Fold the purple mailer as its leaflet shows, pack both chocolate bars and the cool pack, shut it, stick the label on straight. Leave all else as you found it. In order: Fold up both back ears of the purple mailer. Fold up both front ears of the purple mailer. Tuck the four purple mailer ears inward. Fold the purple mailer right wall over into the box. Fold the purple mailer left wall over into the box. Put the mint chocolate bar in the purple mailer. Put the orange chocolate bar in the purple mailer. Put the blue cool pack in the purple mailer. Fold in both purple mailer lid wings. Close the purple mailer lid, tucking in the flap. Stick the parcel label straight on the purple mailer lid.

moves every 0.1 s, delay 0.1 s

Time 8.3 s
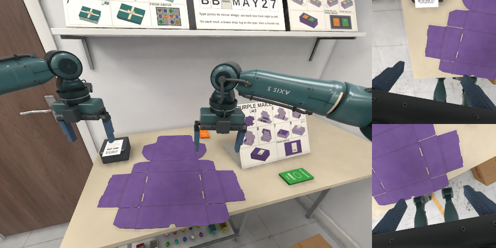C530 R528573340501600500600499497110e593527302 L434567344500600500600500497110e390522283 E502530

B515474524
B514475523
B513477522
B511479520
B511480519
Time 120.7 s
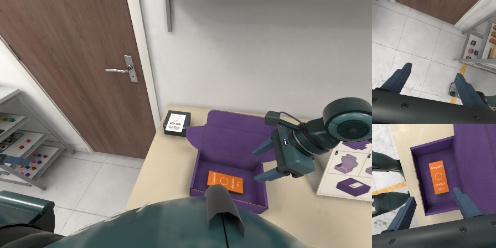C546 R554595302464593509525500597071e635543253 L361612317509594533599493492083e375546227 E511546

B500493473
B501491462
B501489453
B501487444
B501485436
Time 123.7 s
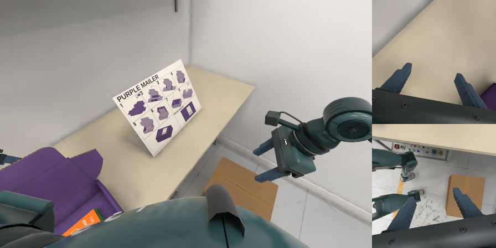C546 R554594302464593509525500597071e635543253 L361612317510594533599493492083e376546227 E511546

B536499420
B535499421
B533499425
B530500432
B527500439
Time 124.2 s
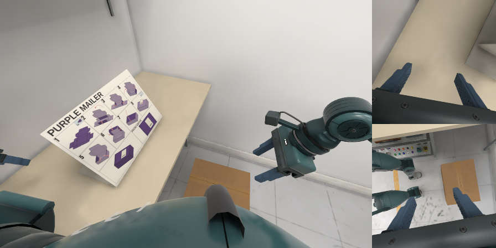C546 R554595302464593509525500597071e636543251 L361612317510594533599493492083e376546232 E511546

B523500449
B518500460
B512501473
B506501486
L499500499501500500500
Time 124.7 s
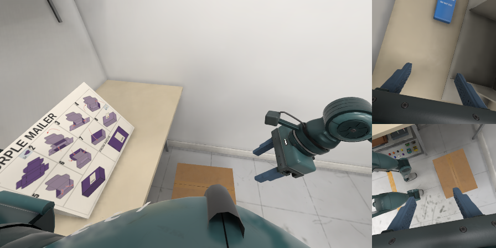C546 R554595302463593509525500597071e635543252 L361612317509594533599493492083e375546228 E511546

hold
hold
hold
L500501503
L502507518500500501500
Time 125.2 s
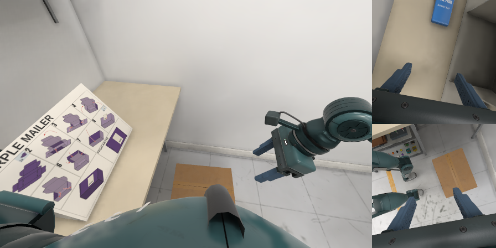C546 R554595302464593509525500597071e635543253 L361612317509594534599493492083e376546227 E511546

L504513534
L504516543500500502500
L504516544500500502500
L505516544500500502500
L504515545501501503500
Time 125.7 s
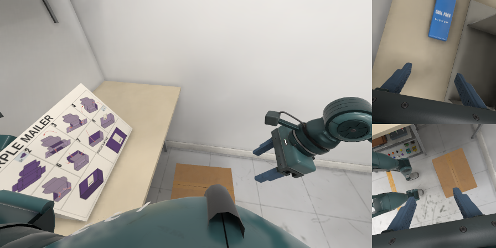C546 R554595302464593509525500597071e635543253 L362618333507594533600495492083e372544243 E511546

L503515544
L504515544500500502500
L504516544500500502500
L505515541501500502500e517501550
L503510526501500502500e512505530
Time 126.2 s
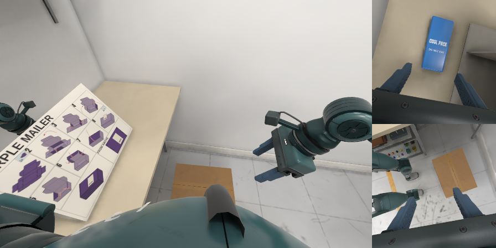C546 R554595302464593509525500597071e635543253 L365627356505594534600498491083e376540272 E511546

hold
L499499500
hold
hold
hold
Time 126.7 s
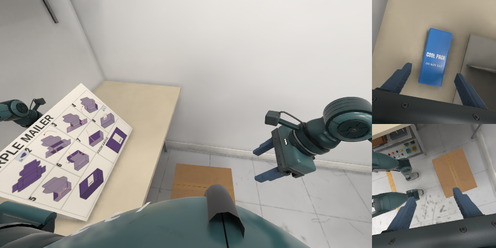C546 R554594302464593509525500597071e635543253 L366629363503594534600500491083e379540280 E511546

L499500499
hold
hold
hold
L500511503
L501521506
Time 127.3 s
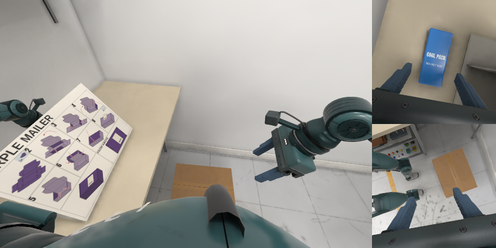C546 R554594302464593509525500597071e635543253 L366629363503594534600500491083e379540279 E511546

L501524508
L500521508
L500519507
L501517506
L501511503
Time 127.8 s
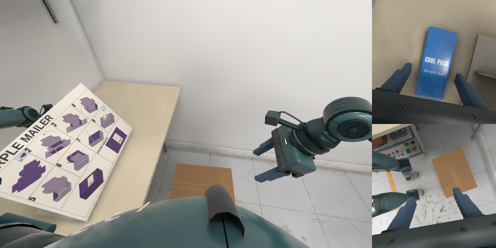C546 R554594302464593509525500597071e635543253 L366640366503594534600500491083e384546288 E511546

L500504501
hold
L500500500500500500473
hold
hold
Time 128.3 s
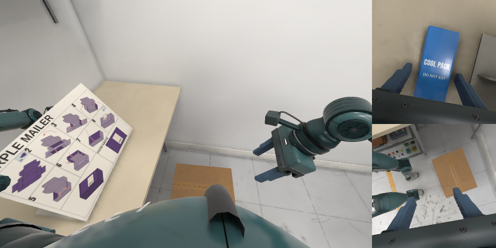C546 R554594302464593509525500597071e635543253 L366643367503594534600500491078e385548290 E511546

hold
hold
hold
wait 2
L499485495500500500504
L499472489
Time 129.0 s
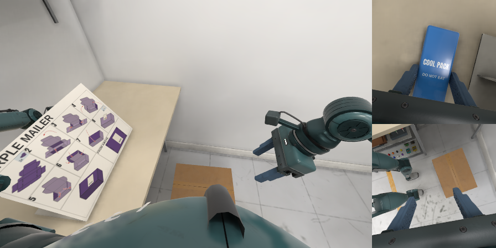C546 R554594302464593509525500597071e635543253 L366643367503594534600500491060e385548289 E511546

L498466480500500500500
L498469473
L496473465
L495475458
L494477454
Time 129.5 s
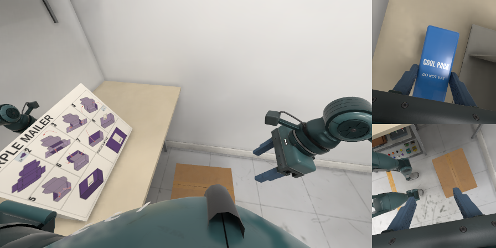C546 R554594302463593509524500597071e635543253 L365627353503594534600500491060e376540271 E511546

L494477454
L494476455
L494476454
L494476453e505504447
L494478456
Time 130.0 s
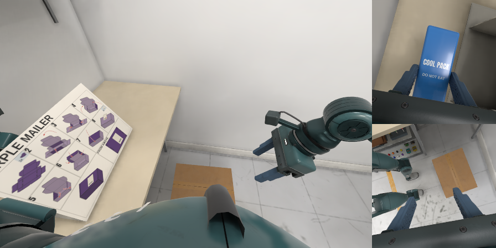C546 R554594302464593509525500597071e635543253 L361615329503594534600501491060e372541242 E511546

L497486473
L499495490
hold
hold
hold
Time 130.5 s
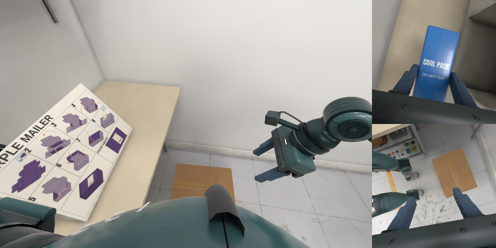C546 R554594302464593509525500597071e635543253 L360610320503594534600500491060e374542229 E511546

B498500504
B496500510
B494500518
B492500525
B489500533
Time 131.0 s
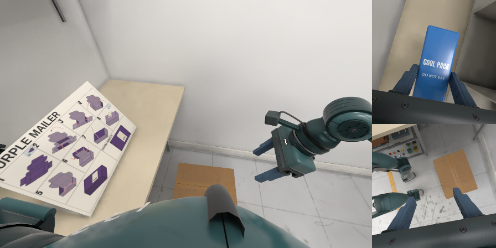C546 R554594302464593509525500597071e635543253 L360610320503594534600500491060e374542229 E511546

B487500540
B485500546
B483500552
B480500559
L500499499 B479500564
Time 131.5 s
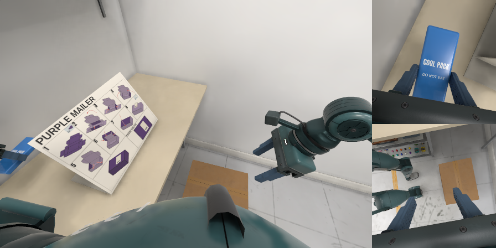C546 R554594302464593509525500597071e636543251 L360610320503594534600500491060e375541233 E511546

B477500568
B476500573
B474500578
B473499582
B472499583
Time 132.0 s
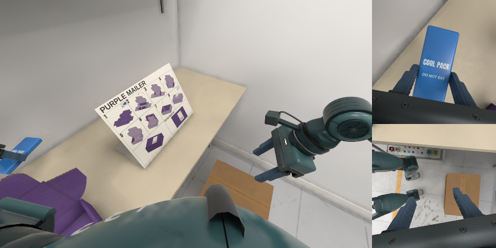C546 R554594302464593509524500597071e636543250 L360610320503594534600500491060e375542234 E511546

B472499585
B471499587
B471499587
B471499587
B471499588
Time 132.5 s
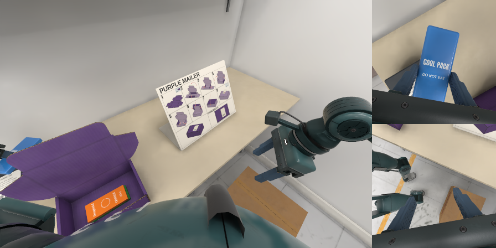C546 R554594302464593509524500597071e636543250 L360610320503594534600500491060e375542235 E511546

B472499586
B473499584
B473499582
B474500579
B475500575
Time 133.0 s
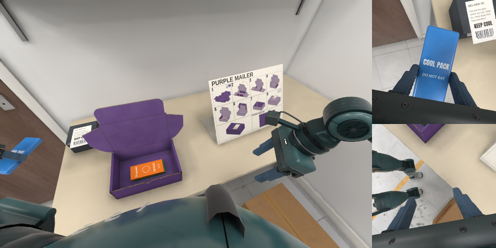C546 R554594302464593509524500597071e636543251 L360610320503594534600500491060e375542234 E511546

B477500571
B478500566
B480500560
B482500554
B484500548
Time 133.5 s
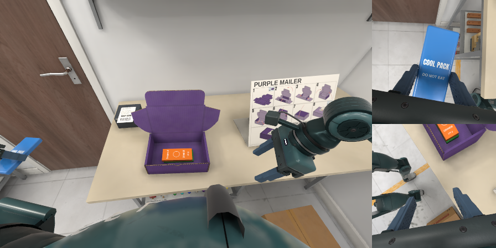C546 R554594302464593509524500597071e635543253 L360610320503594534600500491060e375542229 E511546

B486500542
B488500535
B491500528
B494500520
B496500512
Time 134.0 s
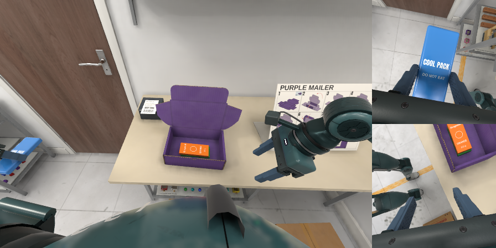C546 R554594302464593509525500597071e635543253 L360610320503594534600500491060e375542230 E511546

hold
hold
hold
hold
hold
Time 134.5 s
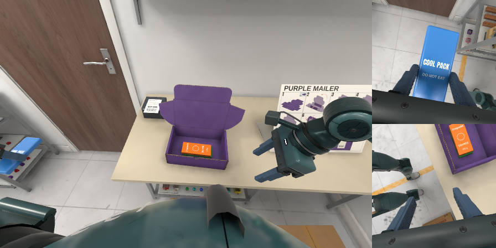C546 R554594302464593509525500597071e635543253 L360610320503594534600500491060e374542229 E511546

hold
L525500505499507500500
L551501510498515501500
L565502513498519502500e497498513
L563502512498518501500e497501518
L563502511498518500500
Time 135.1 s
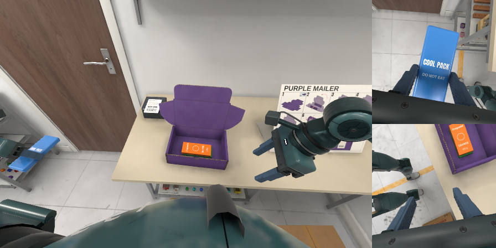C546 R554594302464593509525500597071e635543253 L376610323507595531597502474060e374540232 E511546

L562501512498519500500
L563503511498519501500
L563501512498519501500e498500538
L563501511498518501500
L562501512498518500500
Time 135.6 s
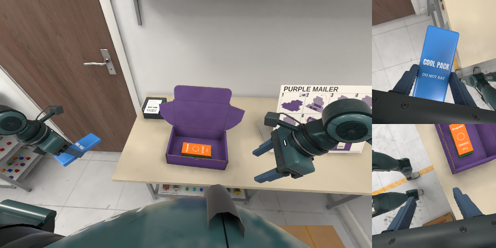C546 R554595302464593509525500597071e635543253 L409612328514596524583501444060e372540248 E511546

L562502512498518500500
L563502511498519500500
L562502511499518500500
L562502511500518499500
L562502512500518498500e528498555
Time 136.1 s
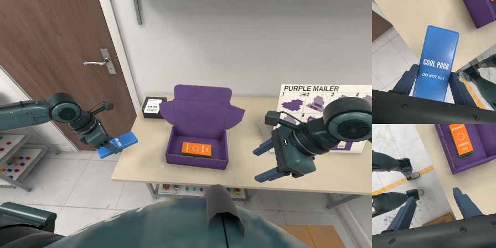C546 R554594302464593509525500597071e635543253 L442613334520597514560500420060e377539276 E511546

L563503512500519498500
L563503512501519497500
L562505511501518497500
L562505511501518497500
L562505512501518497500
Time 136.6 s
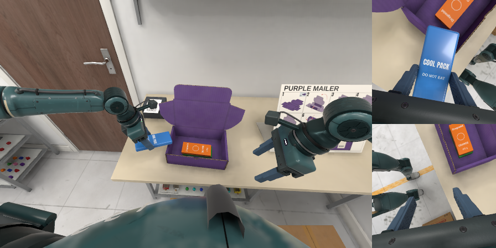C546 R554594302464593509525500597071e635543253 L471615339526596507533498406060e395540303 E511546

L562504511502518497500e548505533
L561504511502518497500
L561504512501518497500
L557504510501517497500
L537503507501511498500
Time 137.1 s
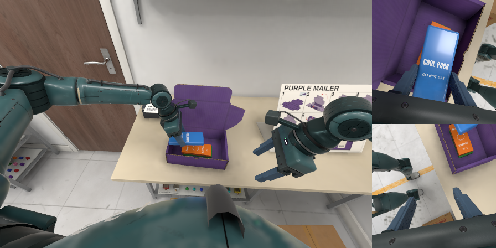C546 R554594302464593509525500597071e635543253 L503617345532595500501499400060e421544320 E511546

L513501503
L500499501
hold
L499502500
L499513500
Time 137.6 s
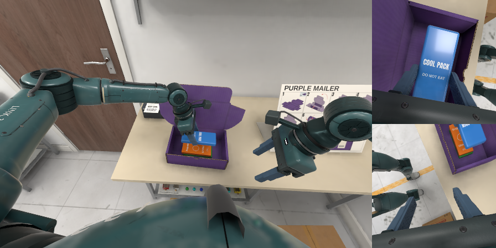C546 R554594302464593509524500597071e635543253 L516619347534594496488500401060e430547322 E511546

L499526499e503510499
L499533499e506514499
L499531500e506514499
L499525500
L500518500
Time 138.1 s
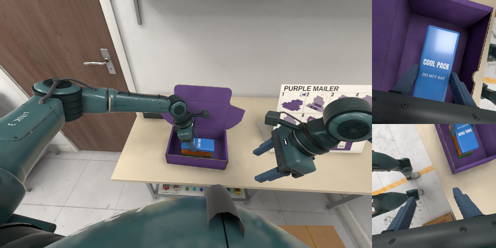C546 R554595302464593509525500597071e635543253 L516631346534594496488500401060e432553322 E511546

L500509500
hold
hold
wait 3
L500500501
hold
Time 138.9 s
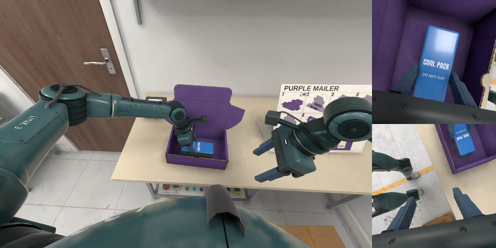C546 R554594302464593509525500597071e635543253 L516636346534594496488500401060e433555322 E511546

hold
hold
R510496508493513504497 L500499500500500500514
R520491517486527509496 L500496500
R526489522482533511497 L501481501
R526489521482533511496 L500464500500500500513
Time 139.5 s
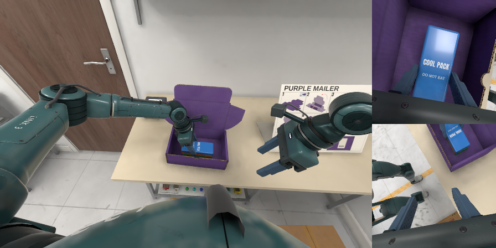C546 R558593306460591507542511590067e636543251 L516635346534594496488500401060e433555322 E511546

R525489521482533511500 L493459499500500499500
R523489522482533511497 L483464498499500497509
R519489524482533511500 L466476497499500495500e459488487
R515489525482533511497 L451484496499500492497e446491478
R509490525480531510500e497496511 L443489495498500491500
